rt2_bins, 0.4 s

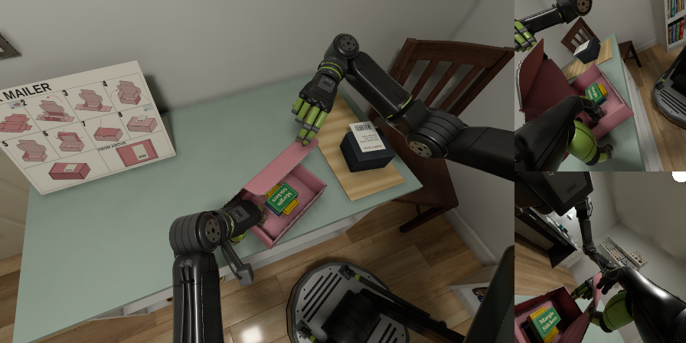R 512 -93 1028, -3 63 -77, -40 70 59, 37, tips 21 26 123, 23 80 125, 6 76 124, -10 40 62, -21 40 55. L 473 139 888, 2 4 -100, 1 100 4, 51, tips 15 -14 124, 24 -81 126, 6 -78 124, -10 -40 66, -21 -39 60. Base. Camera 344 233 1471, 35 -35 -87, -71 -71 0

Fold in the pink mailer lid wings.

0 132 132 123 86 88 126 101 127 117 129 128 134 128 128 133 129 128 129 131 128 128 131 128 128 128 128 128 128 98 128 128 128 128 128 128 128 127 128 128 128 128 128 128 128 128 128 128
